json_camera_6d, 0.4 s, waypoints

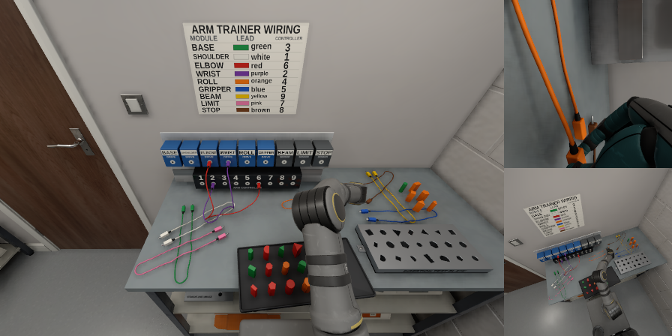R 407 124 845, 57 53 62, -24 -62 75, 3, tips 13 28 105, 13 49 105, 5 37 56. Base. Camera 667, 0 -77 -63
{"arm": {"position": [0.407, 0.124, 0.845], "rotation": [-0.783, 0.579, 0.227, -0.239, -0.617, 0.750], "gripper": 0.003, "thumb": [0.013, 0.028, 0.105], "index": [0.013, 0.049, 0.105], "middle": [0.005, 0.037, 0.056]}, "base": [0.000, 0.000, 0.000]}

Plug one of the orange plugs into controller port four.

{"arm": {"position": [0.382, 0.123, 0.804], "rotation": [-0.683, 0.728, 0.057, -0.522, -0.542, 0.659], "gripper": 0.000, "thumb": [0.014, 0.038, 0.102], "index": [0.015, 0.040, 0.102], "middle": [0.005, 0.037, 0.054]}, "base": [0.000, 0.000, 0.000]}
